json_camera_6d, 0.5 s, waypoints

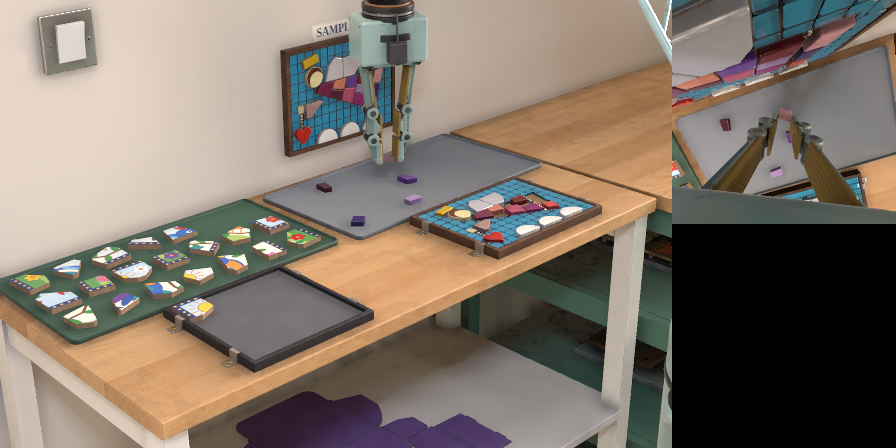R 92 -136 1998, 2 91 40, 96 -13 24, 25. Camera 723, -2 -92 -39
{"arm": {"position": [0.092, -0.136, 1.998], "rotation": [-0.273, -0.384, 0.882, 0.962, -0.126, 0.243], "gripper": 0.025}}

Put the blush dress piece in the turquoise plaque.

{"arm": {"position": [0.181, -0.134, 1.949], "rotation": [-0.823, -0.211, 0.528, 0.568, -0.337, 0.751], "gripper": 0.022}}
